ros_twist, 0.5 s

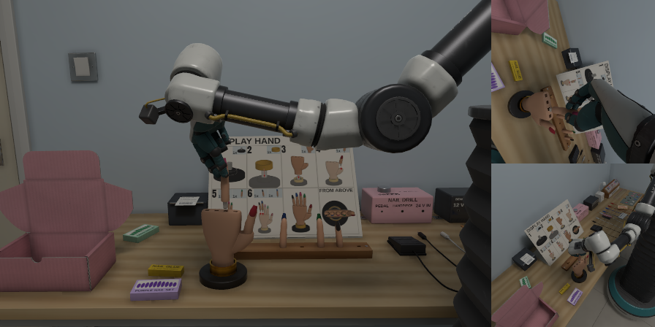R 524 -293 237, -39 -18 -90, 54 -84 -6, 7, tips 16 33 124, 23 53 125, 6 58 126, -9 40 64, -22 39 57. Base. Camera 362 423 387, 15 -97 -18, -99 -15 -2

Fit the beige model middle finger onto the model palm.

twist: {linear: {x: 0.001, y: 0.000, z: -0.008}, angular: {x: -0.01, y: 0.01, z: 0.00}}
gripper: {position: 0.004}
thumb: {thumb_x: 0.000, thumb_y: 0.000, thumb_z: 0.000}
index: {index_x: 0.000, index_y: 0.000, index_z: 0.000}
middle: {middle_x: 0.000, middle_y: 0.000, middle_z: 0.000}
ring: {ring_x: 0.000, ring_y: 0.000, ring_z: 0.000}
little: {little_x: 0.000, little_y: 0.000, little_z: 0.000}
cmd_vel: {linear: {x: 0.000, y: 0.000}, angular: {z: 0.000}}
